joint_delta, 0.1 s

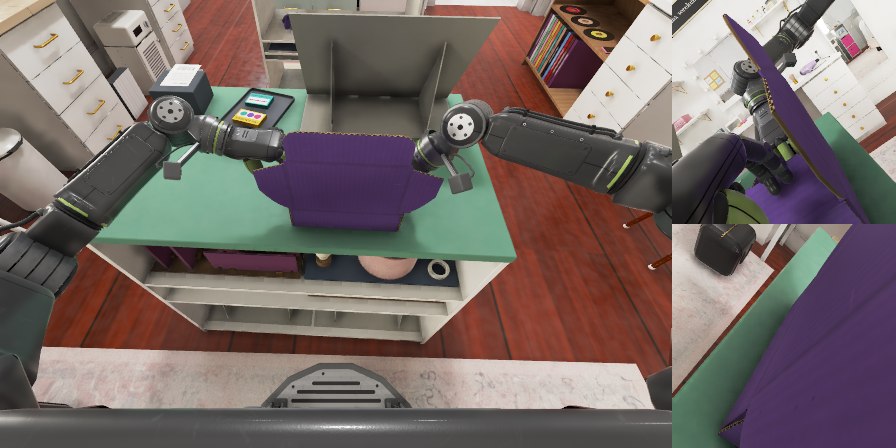R joints 80 43 -90 95 103 -57 -41, 469 -108 750, 0 -6 -100, 7 100 -6, 67, tips 15 6 124, 24 88 125, 7 88 125, -10 40 66, -22 39 60. L joints 53 39 -49 84 121 -70 -67, 481 83 814, -4 -51 -86, 5 86 -51, 50, tips 15 -14 125, 24 -80 126, 6 -77 125, -10 -40 66, -22 -39 59. Torso joints 265. Base. Head 0 55. Camera 93 1 1228, 57 0 -82, 0 -100 0

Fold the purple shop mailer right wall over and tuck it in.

R500495490494496498502501t500499500i500499500m500503502r500500500l500500500 L540497448517455515545502t500500500i500499500m500497500r500500500l500500500 B500500500
